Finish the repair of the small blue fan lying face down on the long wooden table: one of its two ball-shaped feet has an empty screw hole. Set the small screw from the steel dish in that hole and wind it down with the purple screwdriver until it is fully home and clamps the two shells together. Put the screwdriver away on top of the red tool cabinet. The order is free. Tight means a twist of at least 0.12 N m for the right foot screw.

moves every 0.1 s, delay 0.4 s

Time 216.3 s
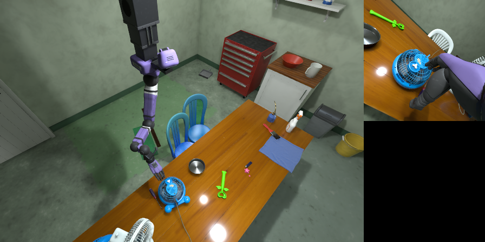C549 R456818395500600500567500426093t515490622i521603619m504605623r487605619l472601598e431778482

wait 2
Ri501500500r500493502l500498501
Ri502500500m501500500r500464501l501481507
Rm502500500r501442485l504457503
Rm502500500r503439464l509440482
Ri501500500r504461462l509452467
Rr503484472l507474470
Rr501497489l503492483
Rt500501500m500499500r500499495
R504501502500499500500t500509500i500492502m500491500r500499497
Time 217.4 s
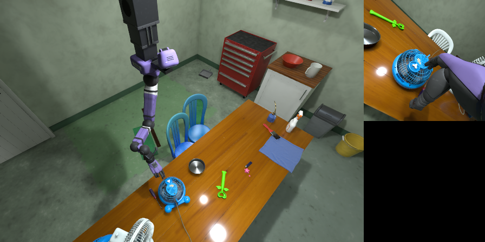C549 R456818395500600500567500426093t515490622i523603619m506605623r488548607l475559602e431778482

R511503505499497500500t500512500i500490503m500488500
R520505510498495501500t500511500m500488500
R528507514498493502500t500511500i500492502m500488500
R534508516498491502500t500512500i500490501m500488500
R536509517497490501500t500510500i500488501m500488500
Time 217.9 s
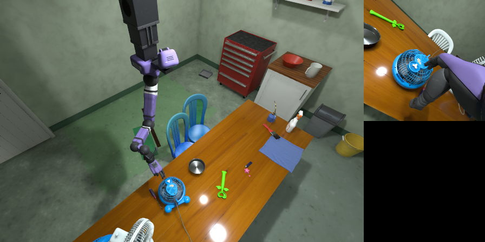C549 R456818396500600500568500426093t515493622i524602620m506603623r491532580l482532571e431778483

R537509517497490501500t500507500i500487500m500488500
R537509518497490501500t500505500i500489500m500488500
R537508517497490502500t500505500i500489500m500488500
R537509518497491502500t500506500i500488500m500487500
R537509518497491501500t500507500i500487500m500492500
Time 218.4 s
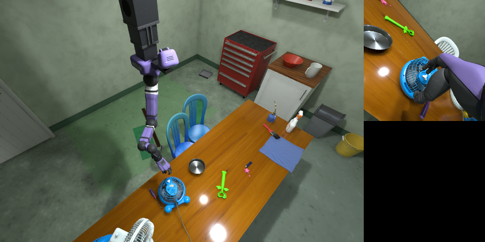C549 R471822402498600496577499436058t515511622i524585623m506583623r491531579l482532571e437782488

R537509518497490501500t500508500i500493500m500494500
R537509517497490501500t500509500i500495500
R537509517497490501500t500512500
R536509518496490501500t500507498i499495499m500496498r500500498l501500499
R537509518496490502500t502520492i498488497m500489495r500499496l501500497
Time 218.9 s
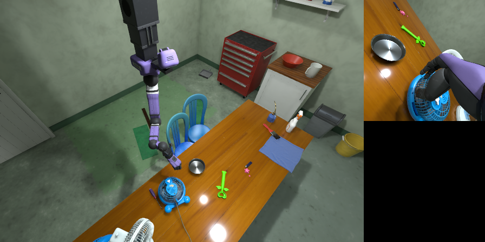C549 R491827411496599490587499451031t515520622i524566623m506564623r491531579l482532571e444785496

R537511518497491502500t500504499i500498500m500498500r500500499l501500500
R535513516497492501500t501513496i499495499m500495498r500499497l501500499
R531520515498493500500t499493504i501507502m500506503r500500501l500501502
R528526513499495500500
R524529509499497500500m500506502
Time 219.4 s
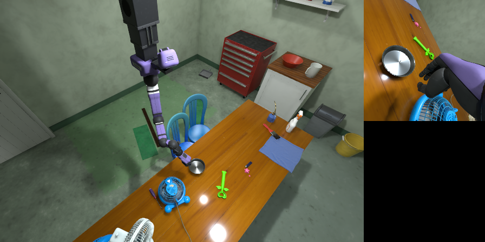C549 R511832420495598483595499468007t516535620i523557622m506558621r491531578l482532569e450787501

R519529507
R513525505
R509518504
R506512502
R504508501
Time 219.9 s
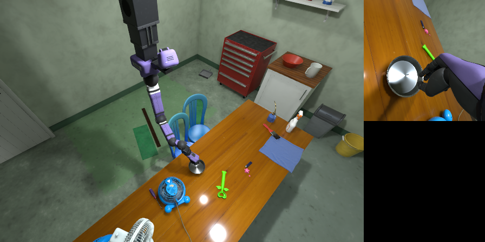C549 R527843426495598480598500478010t515535622i523561623m506560623r491531578l482533570e455787504

R502504500
hold
hold
R500500500
hold
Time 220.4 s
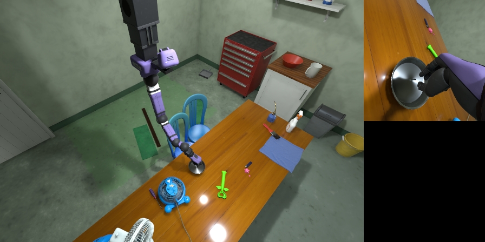C549 R532852428495598480598500478012t515534622i524561623m506561623r491531578l482533570e457786504

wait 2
R500502500502500500500
R500505500505500499500
R501507499509500498500
R500510500510500498500
R501510499509500498500
R500511501507500499500
R500508500504500499500
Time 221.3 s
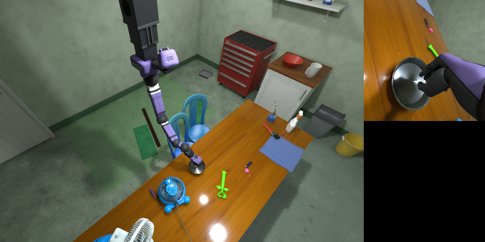C549 R532854428496598483598500478012t515534622i524561623m506561623r491531578l482533570e457786502

R500506500
R500505500
R501503500
hold
hold
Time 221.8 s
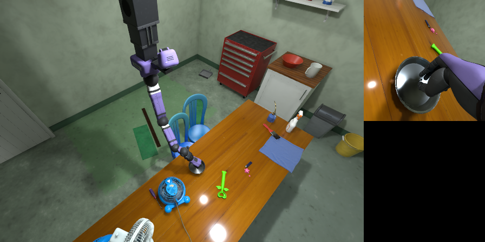C549 R533859428499600496598500478012t515534622i524561623m506561623r491531578l482533570e460783494

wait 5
R499500500
Rt500505500i500496499m500496500
Rt500506500i500495499m500495500
Ri500497499m500495500
Rt500505500m500495500
Rt500504500i500497499m500495500
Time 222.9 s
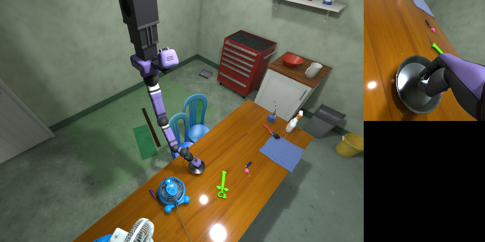C549 R533860428499600496598500478012t515534622i524561623m506561623r491531578l482533570e460782493

Rt500504500i500502501m500495500
Ri500503501m500497500
Ri500503501
Ri500497499
hold
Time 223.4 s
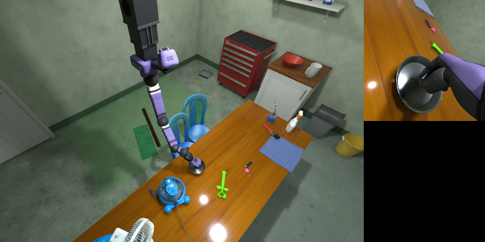C549 R532860428499600496598500478000t515541622i524557621m506554623r491531578l482533570e460782493

hold
Ri500503501
hold
hold
R500498500498501501500t500489500i500505501m500512500
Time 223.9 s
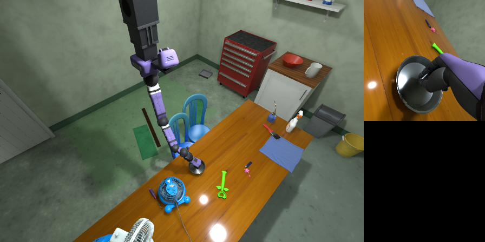C549 R533860428499600496598500478000t515543623i524555621m506552624r491531578l482533570e460782493

R500494500495501501500t500482500i500511501m500518501
R500490502492501502500i500510500m500516499
R500488502490501502500i500507500
R501488502490502502500
R500490501491502502500
R500492501493501502500
R500494501494500501500
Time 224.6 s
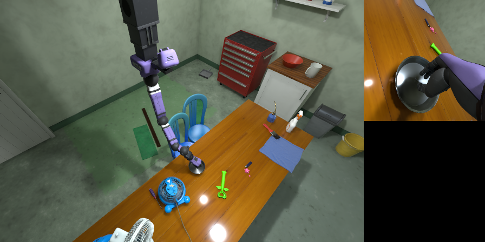C549 R532858428497599490597500477024t515528623i524567623m506568624r491531578l482533570e459784498

R500496501
hold
hold
hold
hold
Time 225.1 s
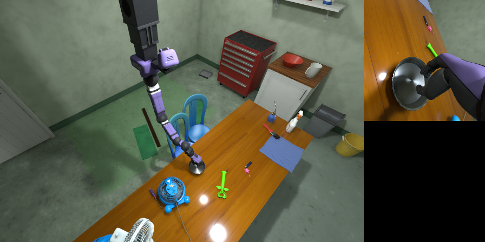C549 R532853428494597476597500475030t515525622i524570623m506570623r491531578l482533570e456787507

Rt499497500i499505500m500497499
Rt499486502i497516500m499485492
Rt499474501i496526498m499473479
Rt500472500i495527496m500472469
Rt501478498i495518496m501483477
Ri496509497m501493485
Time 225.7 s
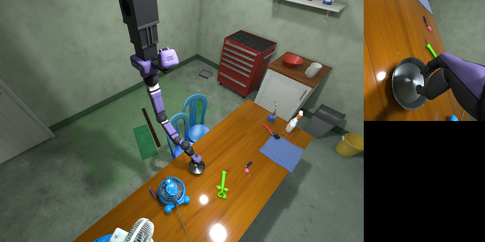C549 R532852429494597475597500475031t515524622i524571623m506570622r491531578l482533570e456788507

Rm500497494
Rm500498496
Rt500504499i500496501
Rt500512500i500489503
Rt500512500
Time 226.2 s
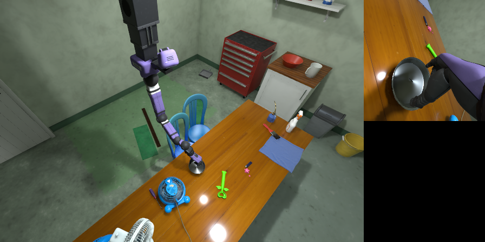C549 R532852429494597475597500475063t515492623i517602619m506538591r491531578l482533570e456788507

Rt500510498i499492502
Rt500510491i499492496
Rt500510487i501486484
Rt501511487
Rt501512490i501491487
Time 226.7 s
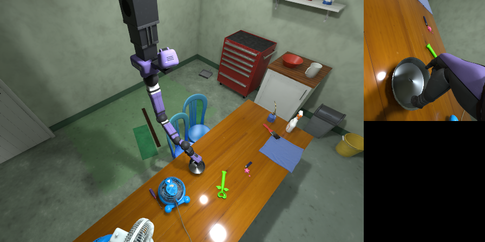C549 R532852429494597475597500475050t515500622i516595621m506536587r491531578l482533570e456788507

Rt501512494i501490496
Rt501511497i501490499
Rt501511498i502488499
Rt500505499i500497499m500500499
Rt501507497i502491496m500499497r500499497l501499498
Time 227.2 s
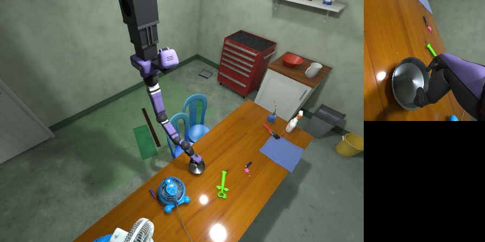C549 R532852429494597475597500475025t516517607i516578606m506536587r491531578l482533570e456788507

Rt500499500i500496500m500501500r500500499l500500501
Rt500499500m500501501
Rt500500501r500501501
Rt500503501
Rt501507497i502491495m500499498r500499498l501500499
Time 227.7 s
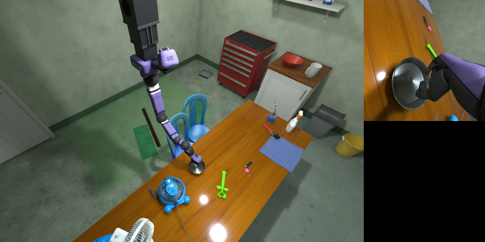C549 R532852429494597475597500475005t517530603i518566604m506536586r491531578l482532570e456788507

Rt500502500i500500499m500499500r500499500l501500500
R501503500499500501500m500500501
R501506500497500501500i499505502m500501501
R502510502495500501500
R501513502493500502500t500499500r500500499
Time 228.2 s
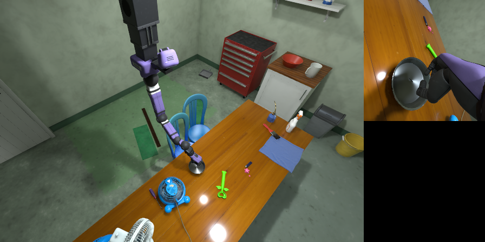C549 R532852429494597475597500475000t518533603i519561604m506536586r491532578l482532570e456788507

R502514502492500502500
R502513502493500501500
R501510502494500501500
R501507501496500501500
R501505500497500501500
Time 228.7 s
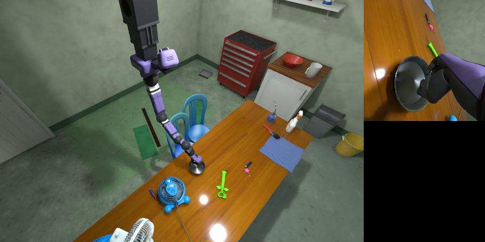C549 R533856429492595469597500475001t518534604i518563604m506537587r491531579l482532570e456788509

R501504500
R500502500499500500500
hold
hold
hold
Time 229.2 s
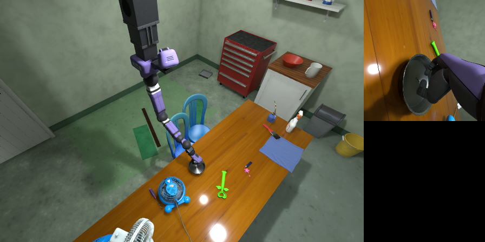C549 R533861429489591460597500475001t518533604i518563604m506537587r491531578l482532570e457788511

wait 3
R500502500
R500505501
R500508501
R500509500
R500508500
R500506500
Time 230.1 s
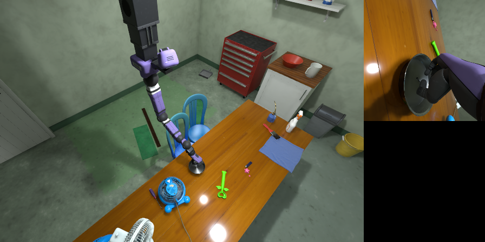C549 R533862429489591459597500475001t518533604i518563604m506537587r491531578l482532570e457788511

R500504500
R500502500
R500501500
R500501501
hold
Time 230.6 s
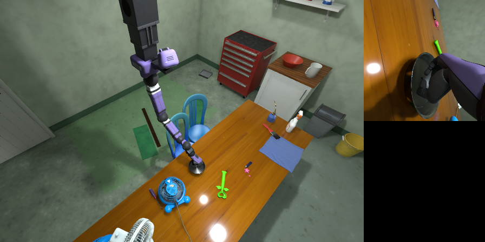C549 R533866429489591459597500475001t518533604i518563604m506537587r491531578l482532570e458788510

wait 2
R500501500
R500502500
hold
R500501500
R500501500
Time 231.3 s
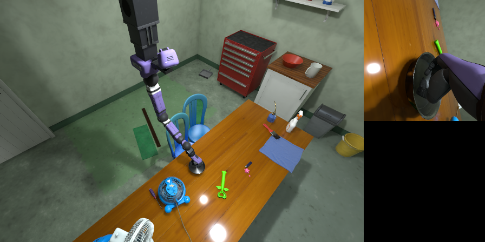C549 R533866429489591459597500475001t518533604i518563604m506537587r491531578l482532570e458788510

R500502500
Ri500500501
hold
hold
Rt500505500i501496500
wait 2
Rt500502500i500496499
Rt500502500i500496499
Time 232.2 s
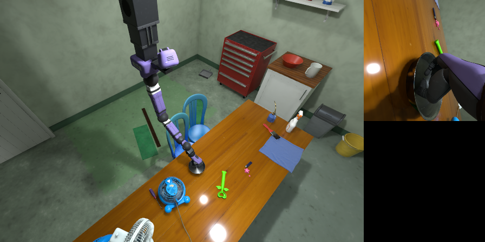C549 R534867429490591459597500475001t518533604i519562604m506537587r491531578l482532570e458788510

Ri500496499
Rt500502500
Rt500503501i500498500
hold
Rt500499500
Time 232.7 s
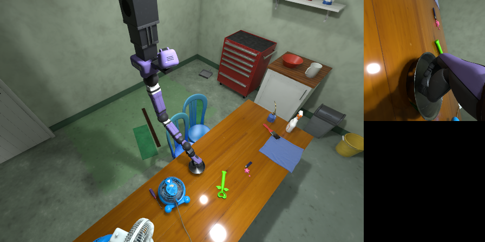C549 R534867429490591459597500475000t518539604i519556603m506537587r491531578l482532570e458788510

Rt501501498i501497498m500499497r500499497l501500498
Ri501496498m500498496r500499496l501499496
Rt501503498i501496498m500498496r500499496
Rm500498496r500499496l501499496
Rm500498496r500499496l501500496
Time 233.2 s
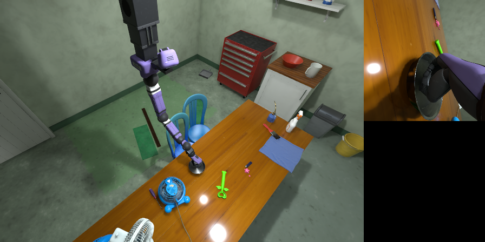C549 R534867429489591459597500475000t517541604i519554603m506537587r491531578l482532570e458788510

Rm500499496r500499496l501500496
Rm500499496r500499496l501500496
Rm501499496r500499496l501500497
Rm501499496r500499496
R499500500
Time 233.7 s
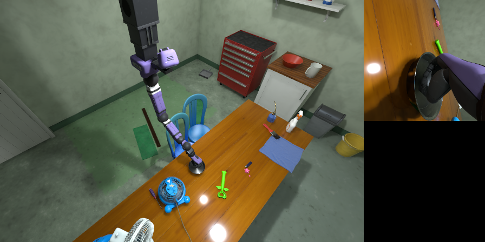C549 R534867429489591459597500475000t518540603i520553602m506534580r492529572l483531563e458788510

R499498500t501504498m500500497r500500497
R500495500
R501493500t500503499i500498499m500501500r500501499l500500502
R501492500m500501503r500501500l500500503
R500491500r500501501
R500489499m499500503l500500503
